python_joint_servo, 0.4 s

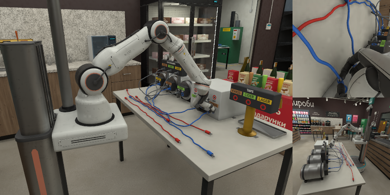R joints -9 53 86 -94 -31 6, 804 196 847, 71 -7 -70, -19 94 -29, 2, tips 24 50 154, 28 81 157, 9 64 88, -14 62 78, -32 60 71. Torso joints 591. Base. Camera 40 -839 1362, 28 91 -32, 95 -30 -1
arm.servo_j([-0.157, 0.919, 1.495, -1.640, -0.532, 0.101])
arm.gripper.move(0.002)
arm.move_thumb(0.024, 0.050, 0.154)
arm.move_index(0.028, 0.081, 0.157)
arm.move_middle(0.009, 0.064, 0.088)
arm.move_ring(-0.014, 0.062, 0.078)
arm.move_little(-0.032, 0.060, 0.071)
torso.move(0.591)
base.move(0.000, 0.000, 0.000)

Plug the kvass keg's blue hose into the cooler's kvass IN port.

arm.servo_j([-0.169, 0.916, 1.524, -1.469, -0.479, -0.059])
arm.gripper.move(0.000)
arm.move_thumb(0.028, 0.064, 0.148)
arm.move_index(0.029, 0.068, 0.149)
arm.move_middle(0.009, 0.064, 0.087)
arm.move_ring(-0.015, 0.062, 0.078)
arm.move_little(-0.031, 0.060, 0.071)
